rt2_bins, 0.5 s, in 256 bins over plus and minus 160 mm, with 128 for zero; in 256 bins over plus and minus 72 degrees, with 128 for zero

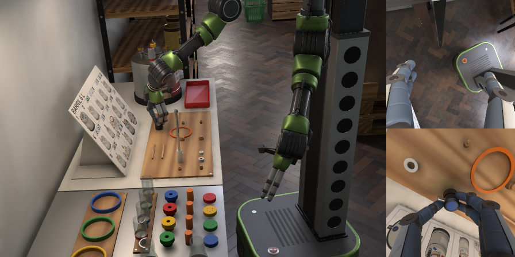R 557 -138 45, -3 6 -100, -48 87 7, 19, tips 0 -19 145, 12 18 146, -12 16 146. L 240 340 12, 21 -27 -94, -52 -84 12, 126, tips 0 75 145, 12 -74 147, -12 -74 147. Base. Camera 670 1498 868, -14 -87 -47, -98 19 -6

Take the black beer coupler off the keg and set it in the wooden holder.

0 128 128 128 128 128 128 156 128 112 129 128 144 129 128 145 129 128 128 128 128 128 128 0 128 128 128 128 128 128 128 128 128 128 128 128
